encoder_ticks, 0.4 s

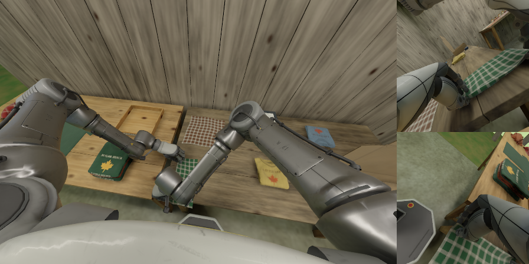R joints 79 -3 -118 110 40 -50 62, 253 174 28, 0 -34 -94, 0 94 -34, 9, tips 16 37 135, 25 62 135, 6 62 135, -11 62 131. L joints 68 57 -131 104 46 28 2, 455 178 28, 0 -34 -94, 0 94 -34, 11, tips 16 -36 135, 25 -62 135, 6 -63 136, -11 -64 131. Torso joints 841. Base. Head 9 52. Camera 130 15 733, 61 9 -79, 15 -99 0
2951,2015,701,3296,2499,1479,2753,9,16,37,135,25,62,135,6,62,135,-11,62,131,2826,2692,556,3231,2571,2370,2075,11,16,-36,135,25,-62,135,6,-63,136,-11,-64,131,841,0,0,2048,2146,2635

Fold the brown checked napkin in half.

2916,2025,729,3292,2507,1445,2709,15,16,34,134,25,67,136,6,67,135,-11,68,131,2818,2701,566,3228,2544,2369,2095,17,16,-33,134,25,-68,135,7,-68,135,-11,-69,131,841,0,0,2048,2146,2635
